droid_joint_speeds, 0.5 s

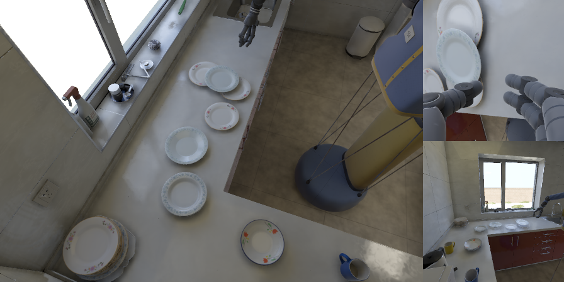R joints 86 70 -103 96 -49 10 -117, 781 -491 170, 27 38 -89, -53 -71 -46, 33, tips 0 -28 176, 15 27 178, -15 27 178. Torso joints 860. Base. Camera 898 881 1253, 4 -51 -86, -100 -5 -2

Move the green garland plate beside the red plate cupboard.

[-0.36, -0.26, -0.02, -0.43, 0.68, 0.47, -0.24, 0.78, 0.000, 0.000, 0.000, 0.000, 0.000, 0.000, 0.000, 0.000, 0.000, -0.003, 0.000, 0.000, 0.000]
